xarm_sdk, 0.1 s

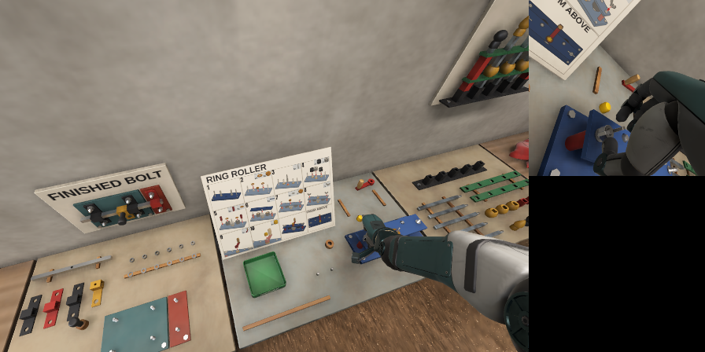R 413 421 85, 25 0 -97, 44 89 11, 15, tips 18 26 107, 18 67 108, 7 44 74. Base. Head 66 49. Camera -28 244 773, 27 60 -76, 91 -41 0
arm.set_servo_cartesian([413.4, 421.0, 85.2, 173.5, 12.7, 152.6])
arm.set_gripper_position(129)
arm.move_thumb(17.7, 25.8, 107.0)
arm.move_index(17.7, 67.1, 107.8)
arm.move_middle(6.5, 43.7, 73.9)
base.move(0.0, 0.0, 0.0)
head.move(65.9, 49.0)

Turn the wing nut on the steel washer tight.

arm.set_servo_cartesian([401.4, 407.2, 91.3, 176.9, 12.1, 153.3])
arm.set_gripper_position(313)
arm.move_thumb(15.1, 10.4, 116.5)
arm.move_index(15.1, 85.0, 120.4)
arm.move_middle(6.5, 43.8, 73.4)
head.move(65.7, 49.0)
